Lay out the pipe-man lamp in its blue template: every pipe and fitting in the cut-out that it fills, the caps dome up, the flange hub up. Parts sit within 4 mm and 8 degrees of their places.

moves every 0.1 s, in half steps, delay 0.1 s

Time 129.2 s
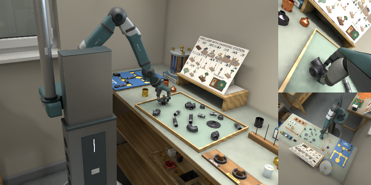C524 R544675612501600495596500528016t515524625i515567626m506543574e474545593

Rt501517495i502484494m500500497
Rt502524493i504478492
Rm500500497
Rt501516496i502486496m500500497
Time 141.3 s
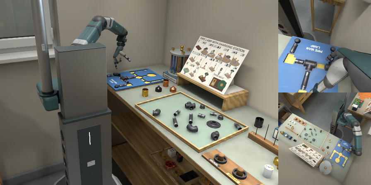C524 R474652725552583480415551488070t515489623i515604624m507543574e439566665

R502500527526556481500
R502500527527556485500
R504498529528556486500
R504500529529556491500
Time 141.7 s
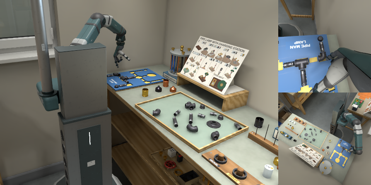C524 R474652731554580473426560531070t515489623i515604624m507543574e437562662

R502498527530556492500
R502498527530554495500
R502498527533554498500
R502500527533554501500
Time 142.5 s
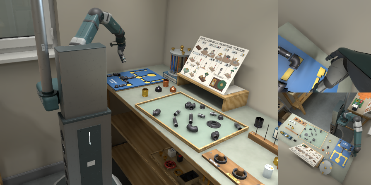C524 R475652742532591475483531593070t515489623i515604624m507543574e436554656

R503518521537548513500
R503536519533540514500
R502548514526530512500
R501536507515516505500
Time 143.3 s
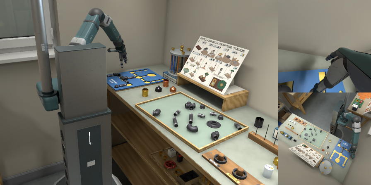C524 R475660749515599497521500598070t515489623i515604624m507543574e437555657

hold
hold
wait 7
B499500500
B495500500
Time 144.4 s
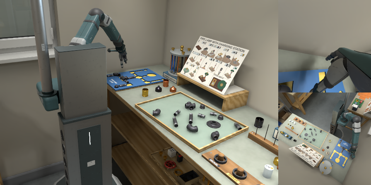C524 R475660749515599497521500598070t515489623i515604624m507543574e437555657

B490500500
B484500500
B478500499
B472500499
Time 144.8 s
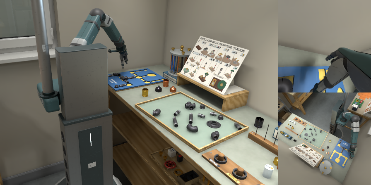C524 R477660745515599497521500598070t515489623i515604624m507543574e439555653

B467500499
B462500499
B457500499
B452500499
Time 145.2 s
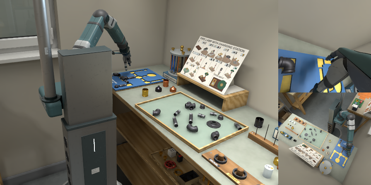C524 R485660732515599497521500598070t515489623i515604624m507543574e445555642

B448500500
B444500500
B440500499
B436500499
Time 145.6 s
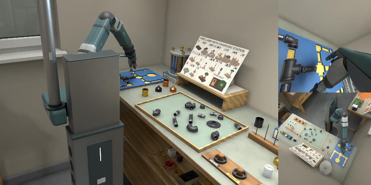C524 R496660712515599497521500598070t515489623i515604624m507543574e456555623

B433500499
B431500500
B429500500
B427500500
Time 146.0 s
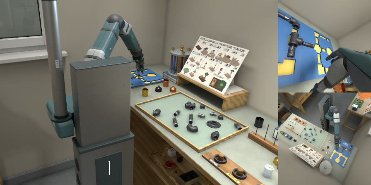C524 R510660687515599497521500598070t515489623i515604624m507543574e470555598

B426500499
B425500499
B424500499
B424500499
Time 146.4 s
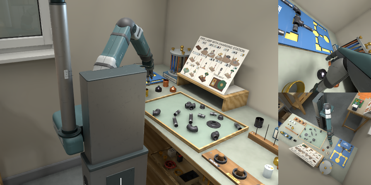C524 R526660659515599497522500598070t515489623i515604624m507543574e486555571

B424500499
B425500500
B427500500
B428500499
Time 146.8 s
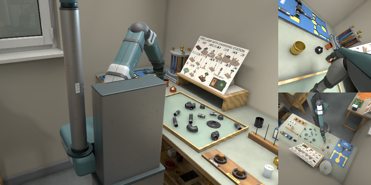C524 R542660631515599497522500598070t515489623i515604624m507543574e501555542

B431500499
B433500499
B436500500
B439500500
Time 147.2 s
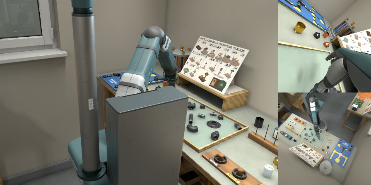C524 R557660605515599497522500598070t515489623i515604624m507543574e516555516

B443500500
B447500499
B452500499
B457500500
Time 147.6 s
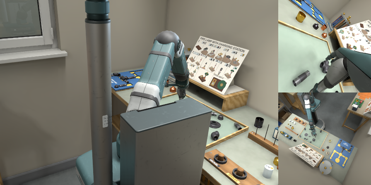C524 R568660584515599497522500598070t515489623i515604624m507543574e528555495

B461500500
B466500500
B472500500
B478500500
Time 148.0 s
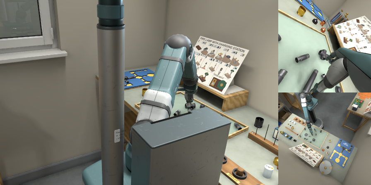C524 R576660570515599497522500598070t515489623i515604624m507543574e536555480

B483500500
B488500500
hold
hold
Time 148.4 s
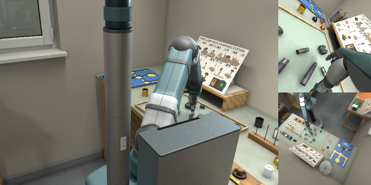C524 R580660564515599497522500598070t515489623i515604624m507543574e540555473

hold
hold
hold
hold
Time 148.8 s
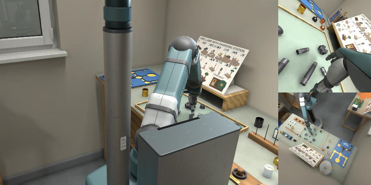C524 R579660565515599497522500598070t515489623i515604624m507543574e540555473

hold
hold
hold
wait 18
R495524507
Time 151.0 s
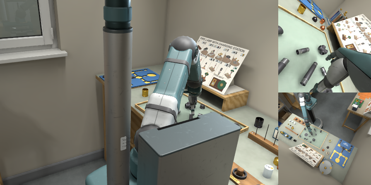C524 R579660565515599497522500598070t515489623i515604624m507543574e540555473

R491546511500498500500
R492558509
R497552505
R499544499
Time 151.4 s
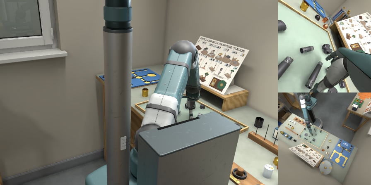C524 R578670566515599497521500598070t515489623i515604624m507543574e541560477

R499534499
R500520500
hold
hold
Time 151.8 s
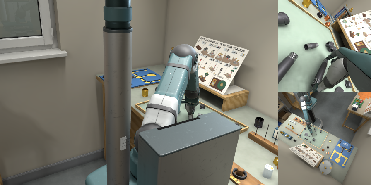C524 R578676566515599497521500598070t515489623i515604624m507543574e542564479

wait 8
Rt500508501i500490501
hold
Rt500507501i500491501
Rt500502501
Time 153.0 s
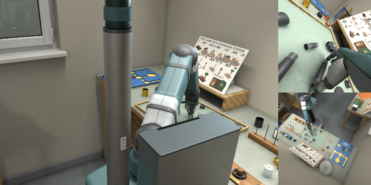C524 R578676566515599497521500598060t515495624i515595625m507543574e542564479

Rt500516502i500483502m500500498
Rt501531501i502469500m500500497
Rt501540499i502462497m500500497
Rm500500497
Ri502462497m500500497
Rt502538498m500500497
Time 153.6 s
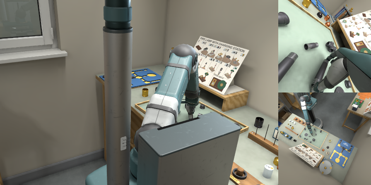C524 R578676566515599497521500598056t515497625i515593625m507544570e542564479

Rm500500497
R500494500
R500480500m500500497
R497464500
